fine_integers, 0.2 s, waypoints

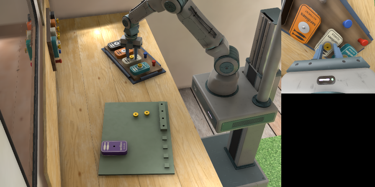R 450 -355 67, 0 1 -100, -88 47 0, 35. Base. Camera 767 1180 1174, -17 -73 -66, -97 24 -1
45015,-35528,6660,-16190,26884,102,3453,0,0,0

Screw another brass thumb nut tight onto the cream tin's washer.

44932,-35568,6703,-16214,26882,115,3053,-2,0,-1
